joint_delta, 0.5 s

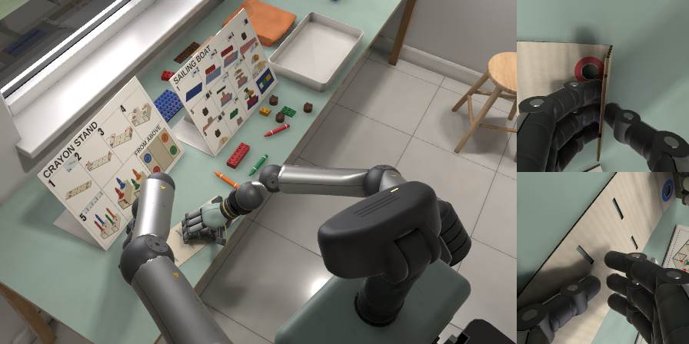R joints 40 37 -58 89 -39 -16 52, 619 -62 24, 43 58 -69, 40 56 72, 5, tips 0 -11 143, 23 11 147, 0 11 147, -23 11 147. L joints 88 -5 -127 47 -76 11 54, 630 123 43, 2 32 -95, 1 95 32, 0, tips 0 8 144, 23 -7 146, 0 -7 146, -23 -7 146. Torso joints 716. Base. Camera -32 379 1336, 41 -45 -79, -71 -71 3

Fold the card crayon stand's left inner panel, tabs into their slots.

R495495494490501502495522t500478506i500500500m500500500r500500500 L510598558590562495494503t500503500i500498500m500498500r500498500 B500500500
